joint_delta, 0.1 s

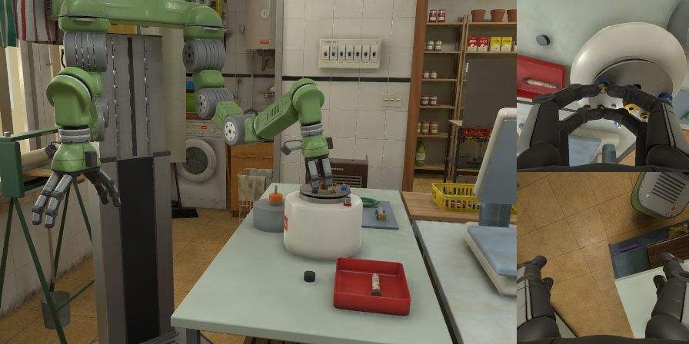R joints 23 1 71 43 65 -154 -70, 511 -380 206, 0 -1 -100, -38 92 -1, 126, tips 19 -86 139, 18 86 140, -18 86 139, -18 -86 139. L joints 0 22 31 67 111 147 80, 614 235 189, 12 15 -98, -81 59 0, 8, tips 19 12 130, 18 -12 130, -18 -6 129, -18 6 130. Torso joints 762. Base. Camera 1479 -674 503, -76 61 -21, 62 78 1

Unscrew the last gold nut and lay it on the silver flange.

R500500501500500499501500t500500500i500500500m500500499r500500500 L494532478474406580701492t500497498i500507496m500504498r500496498 B500500500
